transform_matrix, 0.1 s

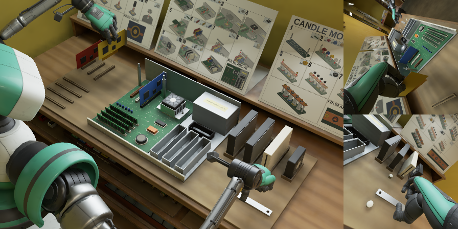R 460 -507 60, 0 -1 -100, 100 0 0, 18, tips 17 24 107, 17 70 107, 6 44 74, -10 40 66, -21 39 59. L 636 206 207, 37 0 -93, 0 100 0, 0, tips 15 -40 124, 24 -51 126, 6 -52 125, -9 -41 58, -21 -40 52. Base. Camera -251 -771 1026, 58 45 -68, 61 -79 0
right matrix: -0.001 1.000 0.001 0.460 1.000 0.001 -0.008 -0.507 -0.008 0.001 -1.000 0.060; gripper: 0.018; thumb: 0.017 0.024 0.107; index: 0.017 0.070 0.107; middle: 0.006 0.044 0.074; ring: -0.010 0.040 0.066; little: -0.021 0.039 0.059
left matrix: -0.928 -0.001 0.373 0.636 0.001 1.000 0.004 0.206 -0.373 0.004 -0.928 0.207; gripper: 0.000; thumb: 0.015 -0.040 0.124; index: 0.024 -0.051 0.126; middle: 0.006 -0.052 0.125; ring: -0.009 -0.041 0.058; little: -0.021 -0.040 0.052
base: 0.000 0.000 0.000

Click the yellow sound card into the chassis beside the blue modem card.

right matrix: -0.001 1.000 0.001 0.460 1.000 0.001 -0.007 -0.507 -0.007 0.001 -1.000 0.059; thumb: 0.017 0.023 0.107; index: 0.017 0.070 0.108; little: -0.021 0.039 0.060
left matrix: -0.921 -0.001 0.389 0.631 -0.003 1.000 -0.003 0.153 -0.389 -0.004 -0.921 0.224; thumb: 0.017 -0.057 0.117; index: 0.022 -0.043 0.122; middle: 0.006 -0.045 0.122; ring: -0.010 -0.042 0.056; little: -0.021 -0.041 0.051
